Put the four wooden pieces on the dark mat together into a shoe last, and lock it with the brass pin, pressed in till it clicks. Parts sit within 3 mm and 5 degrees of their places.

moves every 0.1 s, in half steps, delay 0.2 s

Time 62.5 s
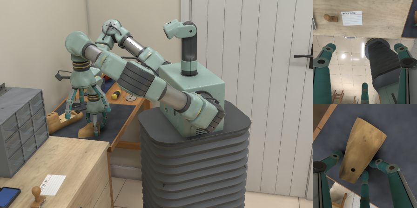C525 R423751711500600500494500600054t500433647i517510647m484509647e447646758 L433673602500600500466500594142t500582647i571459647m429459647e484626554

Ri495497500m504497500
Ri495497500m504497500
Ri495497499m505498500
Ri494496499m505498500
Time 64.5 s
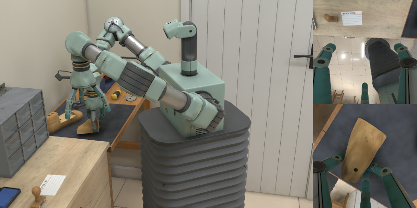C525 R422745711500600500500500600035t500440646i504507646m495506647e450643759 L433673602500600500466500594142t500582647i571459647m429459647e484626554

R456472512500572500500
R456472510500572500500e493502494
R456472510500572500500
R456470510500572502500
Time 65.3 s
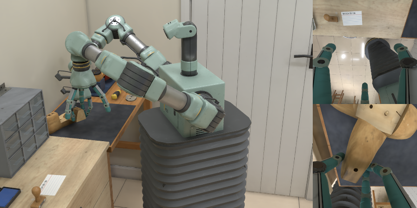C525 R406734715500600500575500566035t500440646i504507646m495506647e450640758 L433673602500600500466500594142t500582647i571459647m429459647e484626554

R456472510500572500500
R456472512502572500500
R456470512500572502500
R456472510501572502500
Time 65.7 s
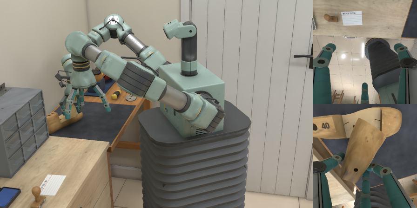C525 R399730717501600500594500533035t500440646i504507646m495506647e449639755 L433673602500600500466500594142t500582647i571459647m429459647e484626554

R458476510500572502500e479502478
R456488510500572500500e473508477
R458500512500570500500
R463520509502562500500
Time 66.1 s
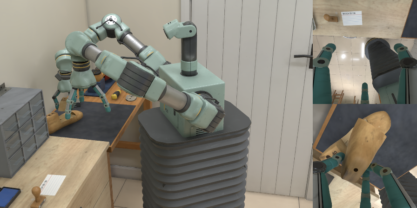C525 R390726719500600500599500485035t500440646i504507646m495506647e445638751 L433673602500600500466500594142t500582647i571459647m429459647e484626554

R471536507501550502500
R483540504500534502500
R491532502500520502500
R498516501
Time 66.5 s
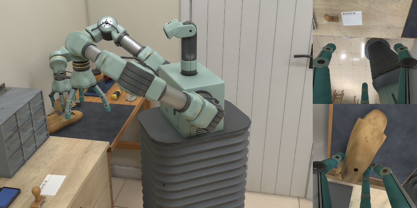C525 R383730721500600500587500451035t500440646i504507646m495506647e441641748 L433673602500600500466500594142t500582647i571459647m429459647e484626554

hold
hold
hold
hold
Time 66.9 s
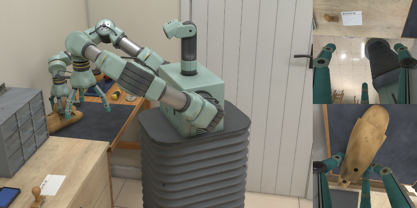C525 R382734721499600500584500446035t500440646i504507646m495506647e440643748 L433673602500600500466500594142t500582647i571459647m429459647e484626554

hold
R503500497500500498500
R501502496499500496500
R500504494500500494500
R498506493500500494500
R498506491500500494500
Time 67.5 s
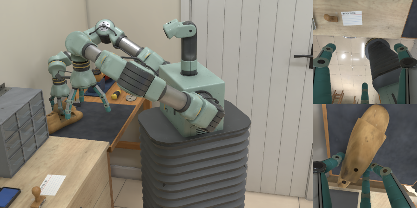C525 R382734721501600499584499446035t500440646i504507646m495506647e439643747 L433673602500600500466500594142t500582647i571459647m429459647e484626554

R498508493498500493500
R498506493
R498506493499500496500
R498506493
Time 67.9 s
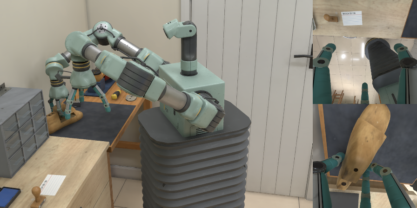C525 R381736720505600499584495446035t500440646i504507646m495506647e436645745 L433673602500600500466500594142t500582647i571459647m429459647e484626554

R500506494
R501508494
R503508497
R502510499
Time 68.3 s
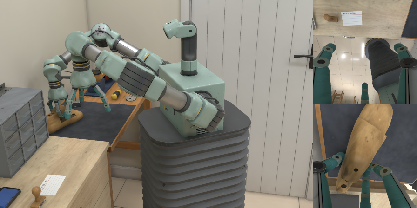C525 R380738719507600498584493446035t500440646i504507646m495506647e435646743 L433673602500600500466500594142t500582647i571459647m429459647e484626554

R502510499
R502510499
R504508499
R504508499
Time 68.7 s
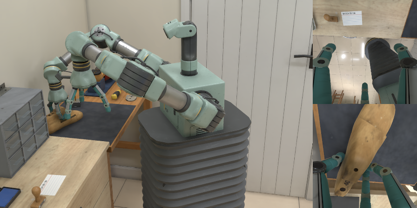C525 R380740719507600498584493446035t500440646i504507646m495506647e434648743 L433673602500600500466500594142t500582647i571459647m429459647e484626554

R504508499
hold
hold
R502496499
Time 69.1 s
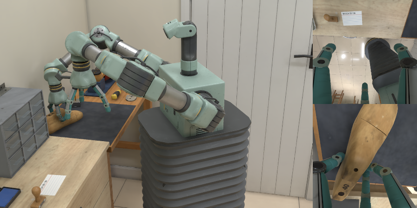C525 R380742718507600498584493446035t500440646i504507646m495506647e434648743 L433673602500600500466500594142t500582647i571459647m429459647e484626554

hold
hold
hold
hold
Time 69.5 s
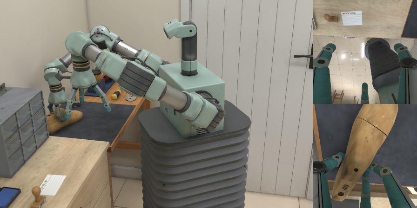C525 R380742718507600498584494446035t500440646i504507646m495506647e434648743 L433673602500600500466500594142t500582647i571459647m429459647e484626554

hold
R504496499t500533496i470479472m530480472
R504494499t500508500i492494495m508495495
Rt500499500i501500500m499500500
R502490500t500498500i502501500m498501500
R502480500t500497500i502501499m498501499
R502466500t500496500i505502499m495503499
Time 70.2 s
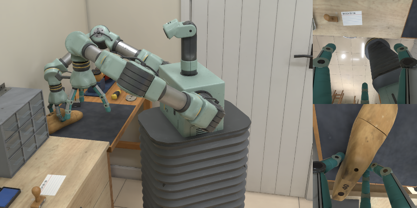C525 R380742718507600498584493446039t500438646i506508647m493507648e434648743 L433673602500600500466500594142t500582647i571459647m429459647e484626554

R504438499t500489500i520509499m481510499
R505418503500502500500t500497502i515504500m486505500
R507416522500512502500t500521501
R508432549501524502500t500522500
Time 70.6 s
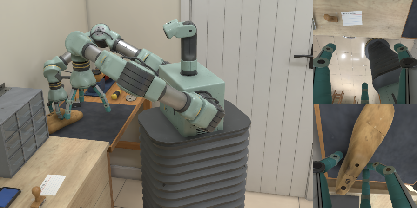C525 R380736719507600498584493446058t500430646i516512646m483512647e436644743 L433673602500600500466500594142t500582647i571459647m429459647e484626554

R510458585501540502500t500517499
R511476614501552502500t500510499
R514488633501560502500t500512500
R515490640503564503500t500512500e537520557
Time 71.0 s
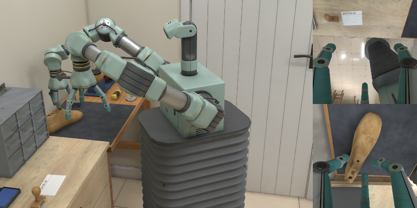C525 R381725726505600498577495437051t500451646i522513646m478513647e441640747 L433673602500600500466500594142t500582647i571459647m429459647e484626554

R517490640503564503500t500512500
R515490638503566503500t500512500
R515492638505564503500t500503499i495497498m506497498
R514492633506562501500t500513495i480489490m520488490
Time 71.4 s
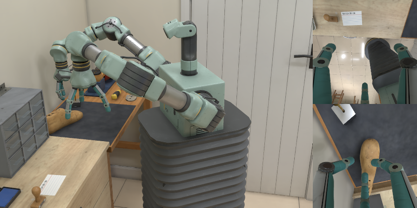C525 R382724749503600497549496413042t500465646i522513646m478513647e448643758 L433672602500600500466500594142t500582647i571459647m429459647e483626554

R513496621506556501500t500502499i498499499m502499499
R512498600504548501500t500512497i490494496m510494495
R511504573504534501500t500498503i512507505m488507505
R509504546502522500500
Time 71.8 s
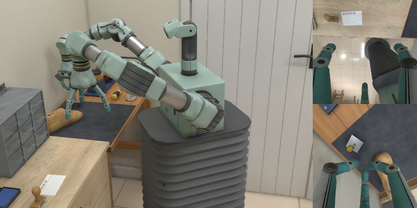C525 R384723772501600498514498401017t500476644i511506641m489506642e452646764 L433673602500600500466500594142t500582647i571459647m429459647e484626554

R507504522
hold
hold
hold
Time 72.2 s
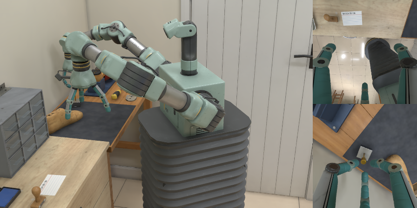C525 R385725783500600499497499400033t500475646i521512646m479512646e452649765 L433673602500600500466500594142t500582647i571459647m429459647e484626554

hold
hold
R505496497
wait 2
R505508497502502500500
R505520497
R505530497
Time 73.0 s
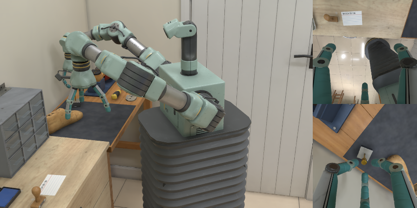C525 R385725783500600500497500400036t500474647i522513646m478513646e452649765 L433673602500600500466500594142t500582647i571459647m429459647e484626554

R503528497
R504518499
hold
R504498499
